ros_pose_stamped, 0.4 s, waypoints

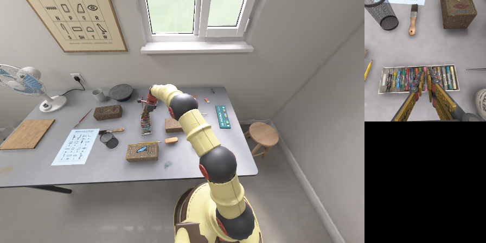R 681 463 43, -9 46 -88, 98 18 -1, 10. Base. Head -3 53. Camera 54 192 812, 60 -3 -80, -5 -100 0
pose: {position: {x: 0.6809, y: 0.4627, z: 0.0430}, orientation: {x: -0.621, y: -0.745, z: -0.152, w: 0.190}}
gripper: {position: 0.0096}
base: {forward: 0.0000, left: 0.0000, turn_left: 0.000}
head: {pan: -0.050, tilt: 0.921}

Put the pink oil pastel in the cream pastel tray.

pose: {position: {x: 0.6809, y: 0.4626, z: 0.0399}, orientation: {x: -0.621, y: -0.745, z: -0.155, w: 0.186}}
gripper: {position: 0.0246}
